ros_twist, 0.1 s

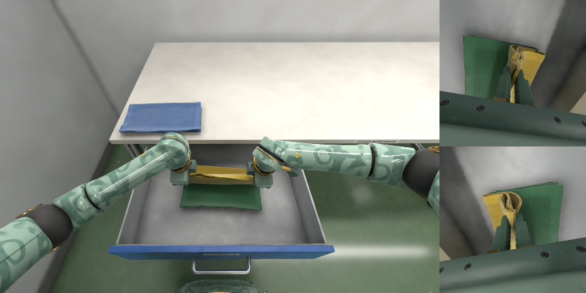R 470 -128 745, 20 1 -98, -98 2 -20, 9. L 479 116 747, 21 -2 -98, 98 -1 21, 8. Base. Head 0 52. Camera 159 0 1322, 62 0 -79, 0 -100 0

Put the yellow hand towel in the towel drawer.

right_twist: {linear: {x: -0.055, y: -0.003, z: -0.043}, angular: {x: 0.01, y: 0.05, z: 0.01}}
right_gripper: {position: 0.005}
left_twist: {linear: {x: -0.054, y: 0.001, z: -0.045}, angular: {x: 0.00, y: 0.00, z: 0.00}}
left_gripper: {position: 0.006}
cmd_vel: {linear: {x: 0.000, y: 0.000}, angular: {z: 0.00}}
head: {pan: 0.00, tilt: 0.00}
